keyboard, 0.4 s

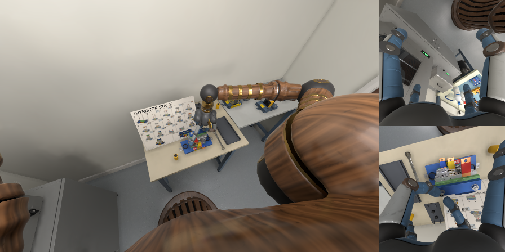R 93 670 449, 1 100 -1, -81 1 58, 15, tips 0 -17 163, 142 0 161, 0 18 163, -145 0 159. L -522 340 -184, 0 100 0, 93 0 38, 195, tips 0 110 179, 110 0 179, 0 -110 179, -110 0 179. Base. Head -22 55. Camera 854, 0 82 57, 100 0 0

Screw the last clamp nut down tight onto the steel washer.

R> q42 j1 index 2 0 -1
